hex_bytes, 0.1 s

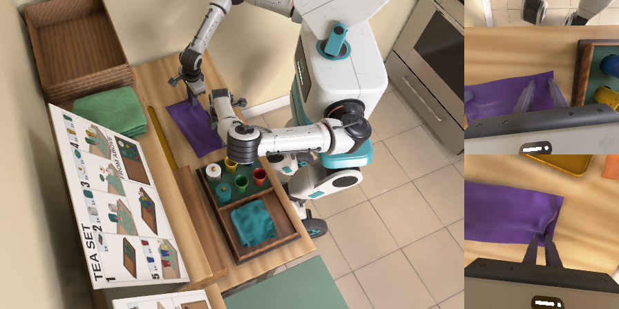R -132 1215 938, -5 100 7, -53 -9 85, 17. L -16 1216 754, 0 100 1, 52 1 -85, 37. Base. Camera 1230, 2 87 49, 100 -3 0

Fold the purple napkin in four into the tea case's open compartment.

8007F27F98087FF800E8C800800800800800800B59800800800
